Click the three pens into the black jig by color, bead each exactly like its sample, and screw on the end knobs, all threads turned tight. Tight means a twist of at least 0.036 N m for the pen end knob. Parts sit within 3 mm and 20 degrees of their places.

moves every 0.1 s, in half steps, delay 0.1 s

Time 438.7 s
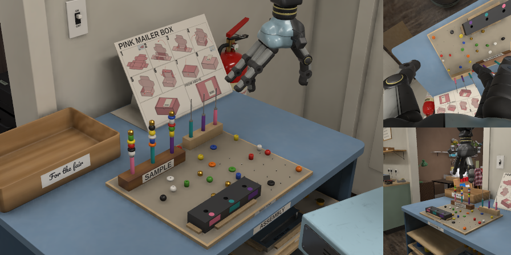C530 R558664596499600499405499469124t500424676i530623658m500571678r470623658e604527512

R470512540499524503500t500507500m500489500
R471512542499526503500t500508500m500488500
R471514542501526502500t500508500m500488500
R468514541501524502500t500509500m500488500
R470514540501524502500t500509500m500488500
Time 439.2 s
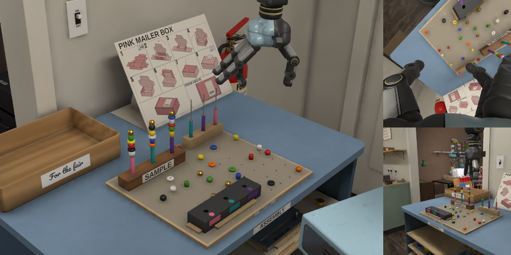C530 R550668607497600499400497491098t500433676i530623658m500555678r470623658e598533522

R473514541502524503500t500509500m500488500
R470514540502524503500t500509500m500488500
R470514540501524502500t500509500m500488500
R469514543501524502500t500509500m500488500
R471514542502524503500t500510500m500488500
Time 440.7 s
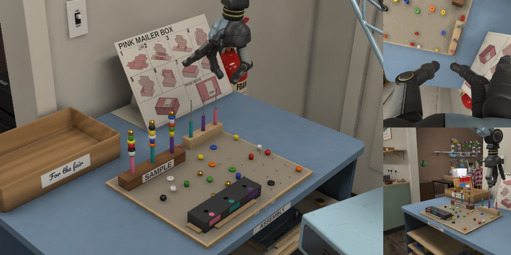C530 R527679639493600504417492555025t500470675i530620661m500519677r470620661e578556543

R475516533504520502500t500503500i500505496m500503500r500505496
R478516526504516502500
R487516521501512502500
R492516514i500503497r500503497
R495510507501504502500
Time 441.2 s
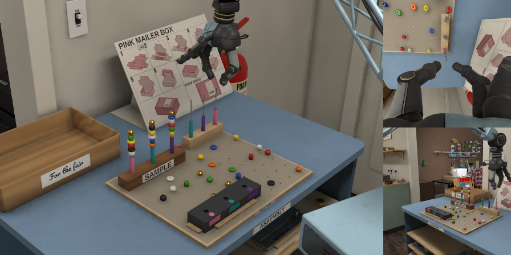C530 R522683646493600506426491567026t500474675i530623658m500523677r470623658e573564547

hold
Ri500503497r500503497
R501500497
hold
R502518499
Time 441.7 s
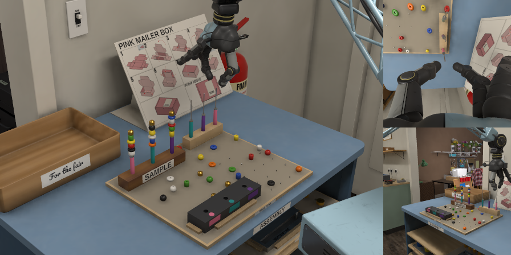C530 R521684647492599507427490568027t500473676i530622659m500524678r470622659e572566548

R502542499
R502568499
R500578500
R502582499
R500580500502500499500
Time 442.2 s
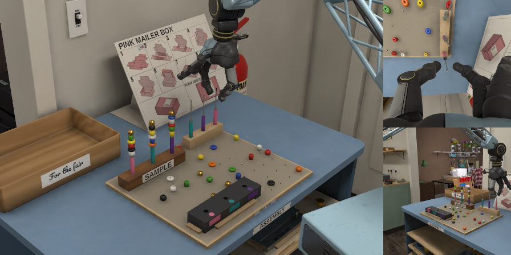C530 R521698646492599506427490568027t500473676i530622659m500524678r470622659e571571551

R500570500
R500554500
R502530499
R502512499
hold
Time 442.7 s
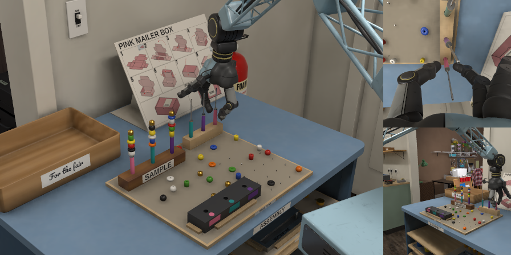C530 R521712646493600507427490568027t500473676i530622659m500524678r470622659e569579555

hold
R500500500i500503497r500503497
Rt500503500m500497500
Rt500504500m500496500
Rt500504500i500503497r500503497
Rt500504500m500496500
Rt500504500m500496500
Rt500504500m500496500
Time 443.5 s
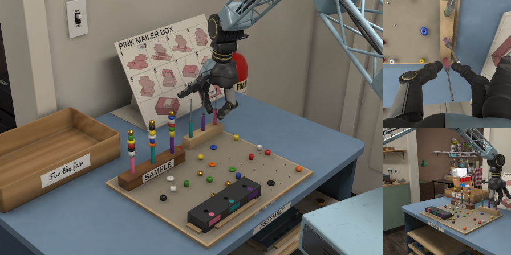C530 R521713646493599507427490568019t500477676i530621660m500520678r470621660e569579555

Rt500504500m500496500
Rt500504500m500496500
Rt500504500m500496500
Rt500504500m500496500
Rt500502499i500503497m500496498r500503497
Rt500506497i500500499m500490495r500500499
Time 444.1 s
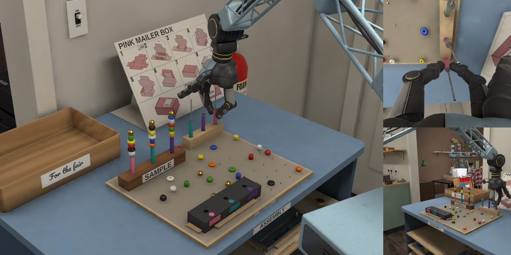C530 R521713646493599507427490568009t500483676i530621660m500515678r470621660e569579555

Rt500509495i500496503m500484492r500496503
Rt500510495i500493505r500493505
R500494500t500510496i500494504m500485494r500494504
R500484500i500496503r500496502
R500468500
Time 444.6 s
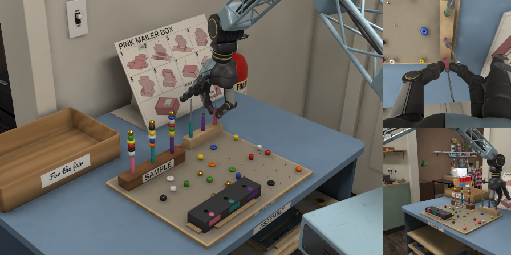C530 R521713646493599507427490568006t500484675i530611668m500513677r470611668e569579555

R500454500i500501499r500502499
R499450498
R499454498
R502470499
R501486502
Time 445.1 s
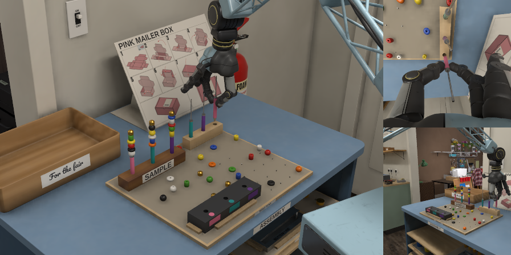C530 R521702646493599507427490568006t500484675i530604673m500513677r470607671e570573552

R500496500
hold
hold
hold
R501474486
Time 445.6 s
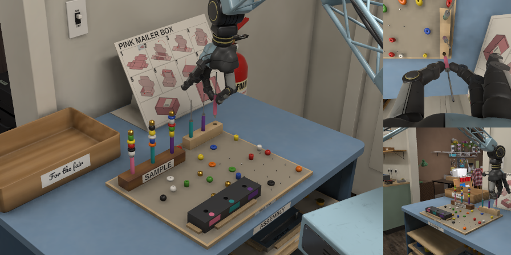C530 R521700646493599507427490568006t500484675i530603674m500513677r470608670e570572552

R499448466
R495434431
R493442403
R491448390501500497500
R491446388
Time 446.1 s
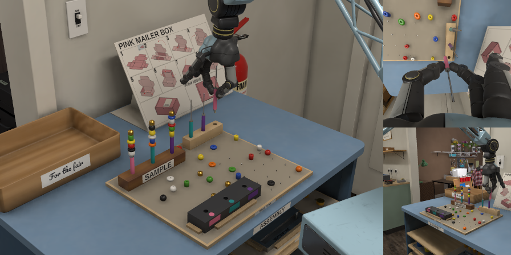C530 R520689634492599507427489568006t500484675i530603674m500513677r470608670e572559542

R491446388
R493448387499500498500
R493452387
R491458383499500498500
R490478381502500499500
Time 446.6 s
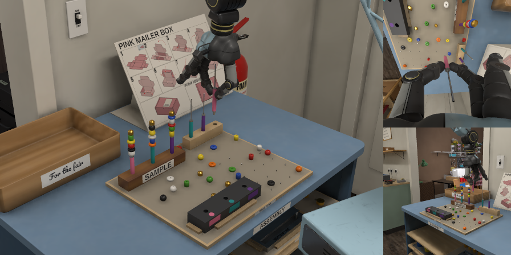C530 R518676605494599509427489568006t500484675i530603674m500513677r470608670e574539520

R490500381
R491528383
R492546389499500498500
R493558391
R493560394501500497500
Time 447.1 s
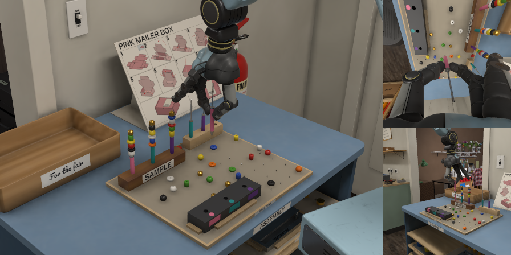C530 R516678575494599511427488567006t500484675i530603674m500513677r470608670e575529503

R493560394e463500463
R493560394
R493560394502500499500
R494560400
R494556421
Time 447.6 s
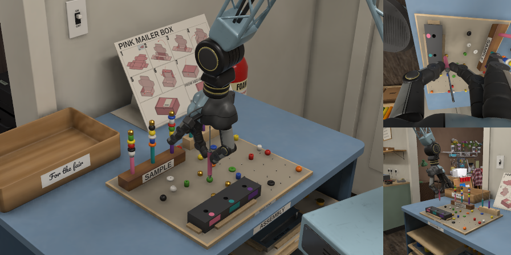C530 R514694547495599512427488567006t500484675i530603674m500513677r470608670e566530493

R495548447
R500530475
hold
hold
hold
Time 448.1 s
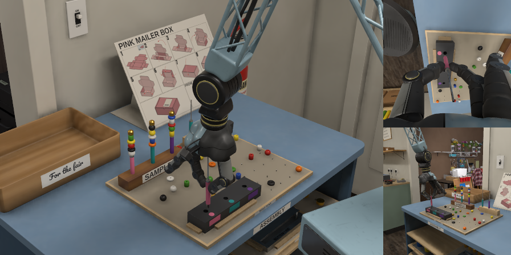C530 R513704534495599512427488567006t500484675i530603674m500513677r470608670e558533490

hold
R497508499494500506500t500513495i500506496m500480491r500501499
R497518499490500510500t500523489i500508495m500466481r500502498e518508547
R501526502491500508500t500530483i500507495m500456471e507514544
R500530500t500530483i500505497m500455470r500503498e493518532
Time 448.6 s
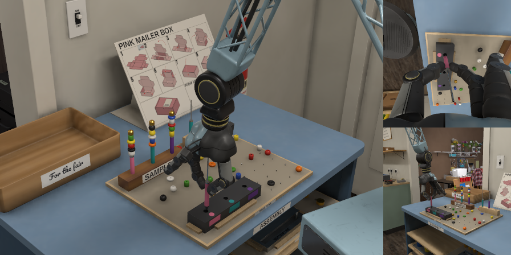C530 R513705534493599510427488568006t500484675i530603673m500513677r470607671e560533495

R497534499t500530483i500501499r500504498e482520524
R499534503i500497502e478522522
R499530503i500497502e482518517
R500524500i500497502r500500499e487516514
R500524500r500498501e486516512
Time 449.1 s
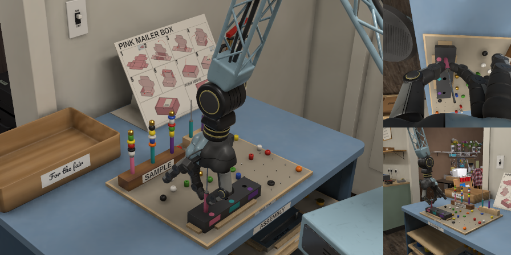C530 R513713535491599507427489568004t500485674i530607671m500513676r470608670e556538501

R498530501r500496502e484518516
Rr500494504e483518514
hold
R499528503
Rr500500499
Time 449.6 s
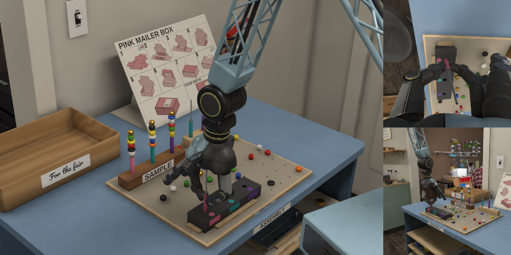C530 R513714534490599507427488568003t500486673i530605672m500513676r470602673e555539501

R499526503
R498514501
R498502501t500528486r500496502
R499498503r500494503
R499494503
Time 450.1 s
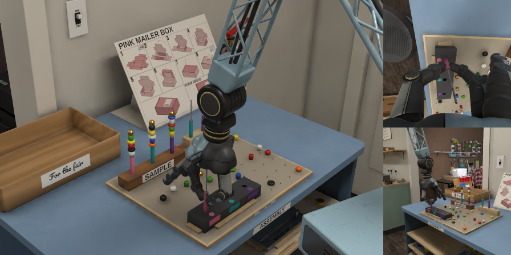C530 R513714534490599507427488568004t500486673i530605672m500513676r470602673e556538501

hold
R500496500t500530484r500497501
R500496500
hold
Rt500523489m500464480
Rt500508497m500487495r500501500
R500500500t500499500m500499500
Rm500501500
R500496500t500500499
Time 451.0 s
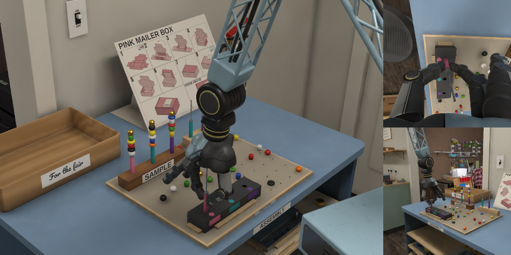C530 R513713534491599507427489568006t500484675i530605672m500513677r470595676e556538501

R500466500t500500499m500500499
R500430500t500498499m500502499
R502396499t500493500i500506496m500507500r500510495
R502380503t500492501i500510493m500509501r500517491
R497378523i500514490r500517490
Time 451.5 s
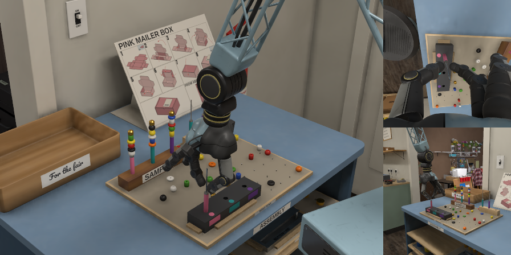C530 R513700534491599507427488568012t500481674i530606672m500517677r470597676e565531494

R494388547t500496501i500513490r500515490
R492420583r500511492e530490499
R488454613i500506494r500511491e498510533
R485482628m500501500r500508493e478526558
R485496632499500498500i500503497
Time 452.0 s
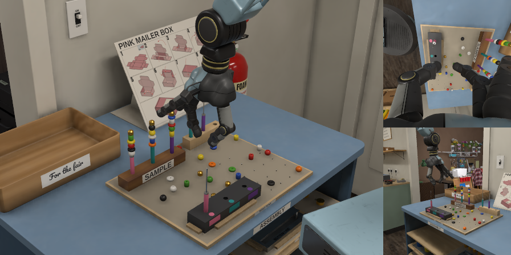C530 R511677546491599507427488568026t500474675i530621660m500523678r470618663e577524490

R488506629i500505496r500505496
R486510630i500505496
R486512630i500504496
R486514630r500501499
R486514630
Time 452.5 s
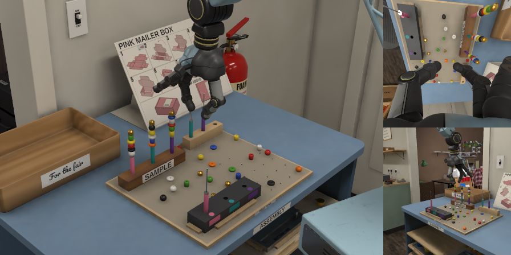C530 R507677583492600506427490568027t500474675i530624658m500524678r470625657e569535509

R486514630502500499500i500504496
R486514630i500503497
R487518623
R490524600
R492526571
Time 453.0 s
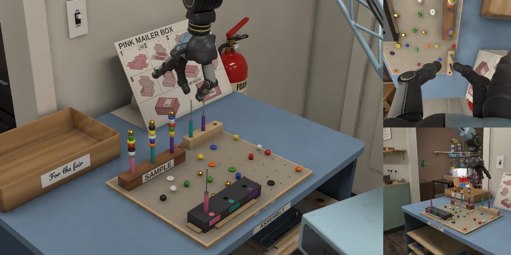C530 R504681617493600505427491568027t500474675i530621661m500524678r470625657e564552530

R495518535i500503497
hold
hold
Ri500503497
R500504500
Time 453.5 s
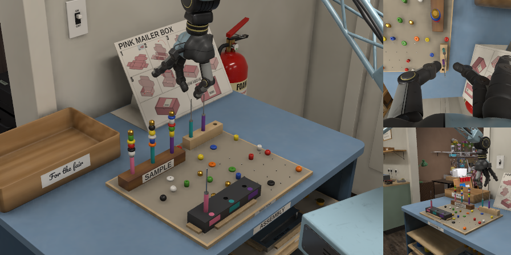C530 R503685626493600506427491568027t500474675i530619662m500524678r470625657e562559536

R500528500i500503497
R500554500i500503497
R500574500i500503497
R500580500
R500580500i500505496
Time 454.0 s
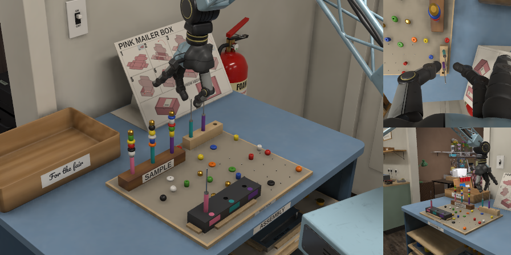C530 R502694626493600506427490568027t500474675i530616664m500524678r470625657e560563539

R502576499i500506495
R503562501
R502544499i500505496
R500522500i500505496
Ri500505496
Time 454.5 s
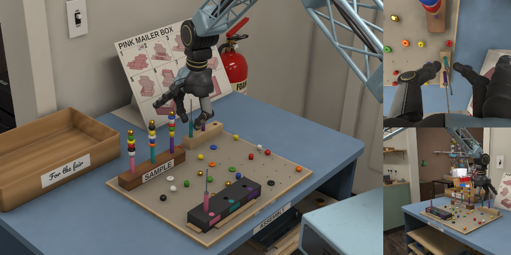C530 R503711626493600506427490568027t500474675i530619662m500524678r470625657e557572544

Ri500503497
hold
Ri500502498
hold
Rt500502500m500497500
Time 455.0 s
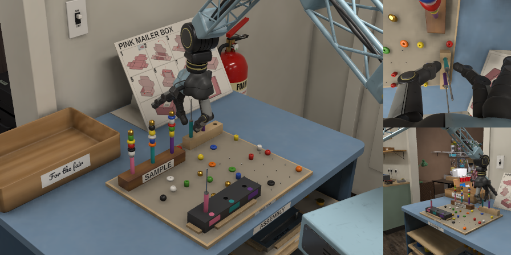C530 R502712626492600506427490568027t500474675i530624657m500524678r470625657e557573544

Rt500504500m500496500
Rm500496500
Rt500504500m500496500
Rt500504500m500496500
Rt500504500m500496500
Rt500504500m500496500
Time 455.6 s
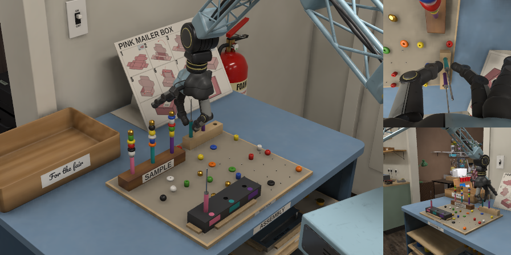C530 R502712626492600506427490568018t500478675i530625657m500520678r470625657e557573544

Rt500504500m500496500
Rt500504500m500496500
Rt500504500m500496500
Rt500501499i500499501m500496498r500499501
Rt500505498i500494505m500490496r500495504
Rt500509496i500493506m500483493r500493506
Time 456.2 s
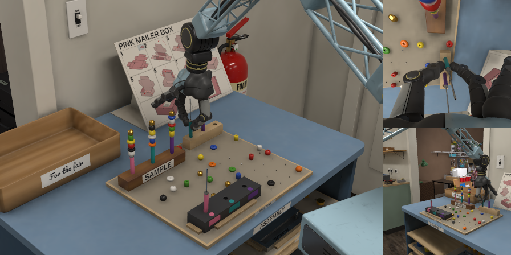C530 R502712626492600506427490568008t500483676i530625657m500515678r470625657e557573544

Rt500510496i500493506m500484493r500493506
R502494499t500511495i500492506m500484493r500492506
R502486499t500511496i500492506r500492506
R500470500i500492506r500492506
R500456500i500492505r500492505
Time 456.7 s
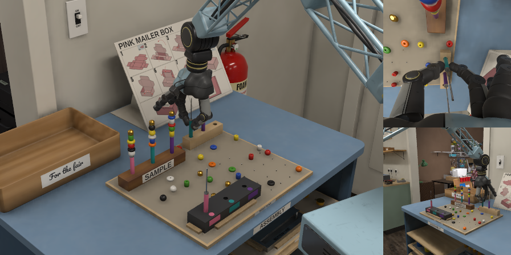C530 R503711626492600506427490568006t500484675i530614666m500513677r470614665e557572544

R499450498i500492505r500492505
R501454497i500493504r500493504
R500468500i500493504r500492504e498484485
R500484500e494494490
Ri500495502r500494503e495500496
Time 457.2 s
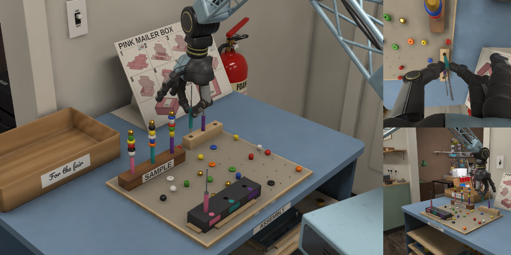C530 R503700626492599507427490568006t500484675i530603673m500513677r470603672e559566540

Rr500494503
Ri500497501
R513500486i500496502
R533498461
R558496435
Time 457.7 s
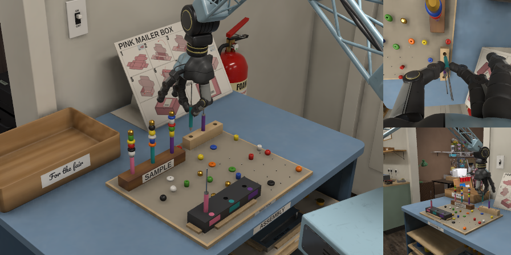C530 R503700625492600506427490568006t500484675i530597675m500513677r470595676e559565539

R572496416
R580500406499500498500
R583500403
R583500403497500499500
R581500403
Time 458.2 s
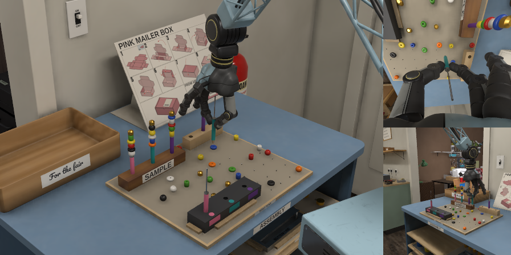C530 R521700604492599507427490568006t500484675i530594677m500513677r470595676e568549529

R573500399496500498500
R561500392
R532500385
R497502382497500499500
R465502382
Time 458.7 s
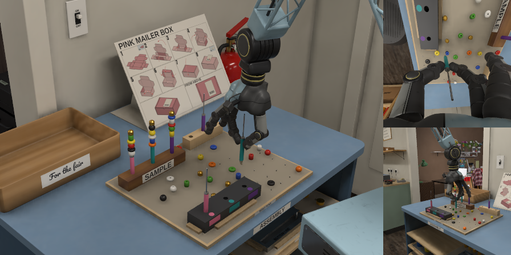C530 R537700580493600506427491568006t500484675i530594677m500513677r470595676e577536516

R448504387496500498500
R447508403
R459518427497500499500
R474518455
R489510481
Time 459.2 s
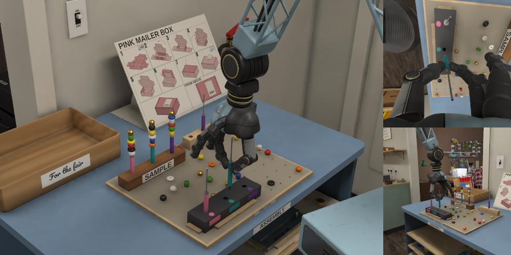C530 R527702551493600505427492568006t500484675i530594677m500513677r470595676e570532504

hold
R500498500
hold
hold
R501514502t500514494i500502499m500480491r500502499
